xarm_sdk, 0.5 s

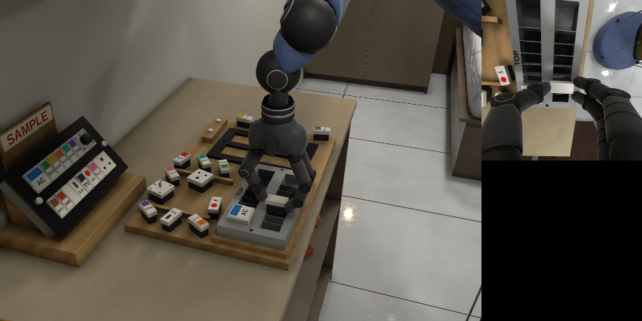R 666 82 107, -2 0 -100, -99 15 2, 39, tips 0 -31 176, 15 30 178, -15 30 178. Base. Camera 587 876 697, 16 -83 -54, -98 -18 -1
arm.set_servo_cartesian([666.1, 81.8, 107.4, 178.8, -0.3, -98.7])
arm.set_gripper_position(217)
arm.move_thumb(0.0, -31.4, 176.2)
arm.move_index(15.2, 30.2, 178.2)
arm.move_middle(-15.2, 29.8, 178.0)
base.move(0.0, 0.0, 0.0)

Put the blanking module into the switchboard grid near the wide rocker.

arm.set_servo_cartesian([666.5, 81.3, 88.1, 178.1, -0.5, -98.7])
arm.set_gripper_position(133)
arm.move_thumb(0.0, -17.8, 172.3)
arm.move_index(15.2, 19.4, 175.2)
arm.move_middle(-15.2, 18.9, 175.0)
base.move(-0.1, 0.2, 0.0)
